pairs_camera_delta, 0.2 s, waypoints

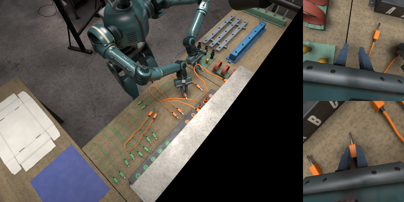R 226 -46 1298, 22 84 49, -95 29 -7, 15. L 324 -218 1323, 42 73 53, -72 63 -29, 27. Base. Camera 1134, -9 -50 -86

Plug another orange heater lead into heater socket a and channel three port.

R: position x=-6 y=-12 z=-22 rotation rx=+0.3 ry=+0.1 rz=-0.4 grip=-15 | L: position x=-17 y=+20 z=-7 rotation rx=+0.0 ry=-0.1 rz=-0.2 | base forward=+1 left=+0 turn_left=+0.0
